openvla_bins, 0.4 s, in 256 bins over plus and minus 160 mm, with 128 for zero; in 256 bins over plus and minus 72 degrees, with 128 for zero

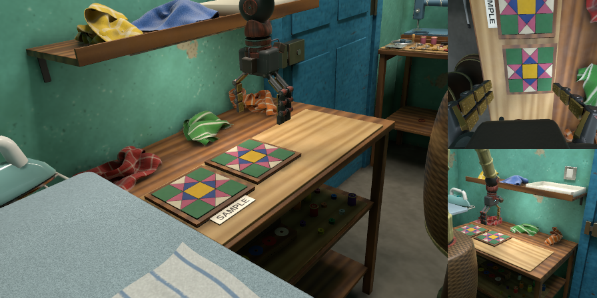R 98 -85 1019, 8 90 43, -72 -25 64, 132. Camera 1273, -9 -90 -43

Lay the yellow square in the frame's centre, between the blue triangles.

132 113 118 128 128 128 255
